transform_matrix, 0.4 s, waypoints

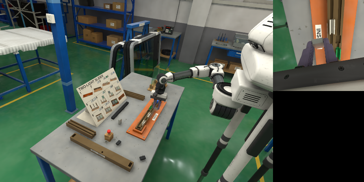R 608 -141 115, -3 14 -99, 99 17 0, 24. Base. Camera 387 760 804, 34 -78 -53, -89 -45 9
matrix: -0.165 0.986 -0.028 0.608 0.977 0.167 0.135 -0.141 0.138 -0.005 -0.990 0.115; gripper: 0.024
base: 0.000 0.000 0.000

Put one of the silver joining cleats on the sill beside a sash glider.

matrix: -0.044 0.999 -0.030 0.642 0.816 0.054 0.576 -0.012 0.577 0.001 -0.817 0.115; gripper: 0.000
